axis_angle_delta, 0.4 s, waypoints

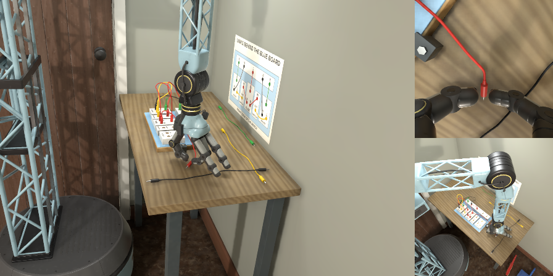R 490 -346 19, 3 -3 -100, 69 -72 4, 14, tips 0 -20 157, 30 125 157, 0 17 160, -30 123 158. Camera 265 -1342 616, 24 86 -44, 97 -23 8

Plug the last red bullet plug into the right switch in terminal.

position: 0.1 0.0 -1.5; rotation: -0.04 -0.09 -1.00 0.2; thumb: 0.0 0.0 -0.1; middle: 0.0 0.0 0.0; ring: 0.0 0.2 -0.2
